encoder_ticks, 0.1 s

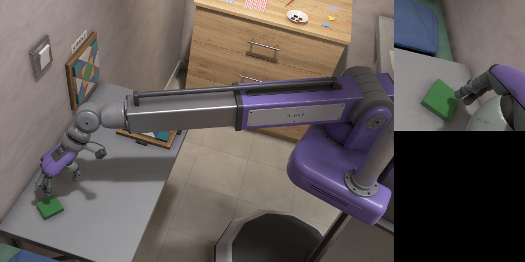R joints -38 83 263 23 -53 -41, 658 560 62, -1 -1 -100, 35 94 -1, 68, tips 15 6 122, 24 89 123, 6 89 123, -9 31 78, -19 32 71. Torso joints 699. Base. Camera 68 1003 1071, 29 -62 -73, -84 -53 12
1620,2989,263,2314,1446,1582,68,15,6,122,24,89,123,6,89,123,-9,31,78,-19,32,71,699,0,0,2048

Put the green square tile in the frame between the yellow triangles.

1593,2989,293,2290,1441,1608,68,15,6,122,24,89,123,6,89,123,-8,31,77,-18,32,70,699,0,0,2048
